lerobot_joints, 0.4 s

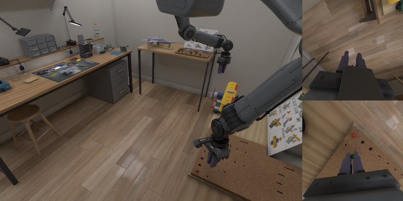R joints -4 66 -104 93 19 -27 91, -66 -411 906, 0 0 -100, 8 100 0, 11. L joints 24 5 -10 55 -36 -76 -45, 533 199 990, 0 0 -100, -100 -5 0, 26. Torso joints 758. Base. Camera -507 -730 1534, 35 76 -55, 91 -41 1
{"right_j1.pos": -4.5, "right_j2.pos": 66.2, "right_j3.pos": -103.8, "right_j4.pos": 93.5, "right_j5.pos": 19.3, "right_j6.pos": -27.2, "right_j7.pos": 91.4, "right_grip.pos": 12, "left_j1.pos": 24.2, "left_j2.pos": 4.8, "left_j3.pos": -9.5, "left_j4.pos": 55.0, "left_j5.pos": -36.3, "left_j6.pos": -75.9, "left_j7.pos": -45.2, "left_grip.pos": 27, "t1.pos": 757.6, "forward.pos": 0.0, "left.pos": 0.0, "turn_left.pos": 0.0}

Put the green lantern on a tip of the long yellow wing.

{"right_j1.pos": 3.4, "right_j2.pos": 69.2, "right_j3.pos": -100.0, "right_j4.pos": 108.1, "right_j5.pos": 7.6, "right_j6.pos": -38.4, "right_j7.pos": 81.7, "right_grip.pos": 0, "left_j1.pos": 24.2, "left_j2.pos": 4.8, "left_j3.pos": -9.5, "left_j4.pos": 55.0, "left_j5.pos": -36.3, "left_j6.pos": -75.9, "left_j7.pos": -45.2, "left_grip.pos": 27, "t1.pos": 757.5, "forward.pos": -0.1, "left.pos": -0.1, "turn_left.pos": 0.0}
